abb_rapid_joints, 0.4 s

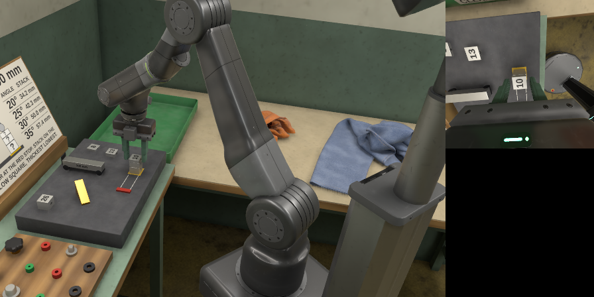R joints -16 42 84 0 54 63, 573 79 54, 0 0 -100, -73 -68 0, 42. Torso joints 498. Base. Camera -383 552 745, 65 -55 -52, -60 -80 8
MoveAbsJ [-16.0,42.3,83.7,-0.1,54.2,63.0], vmax, fine, tool0;
g_MoveTo 42.2;
Set_torso [497.7];
Set_base [0.0,0.0,0.0];

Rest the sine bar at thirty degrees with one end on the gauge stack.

MoveAbsJ [-17.0,40.8,80.9,-0.2,58.0,70.4], vmax, fine, tool0;
Set_base [0.1,-0.1,0.0];
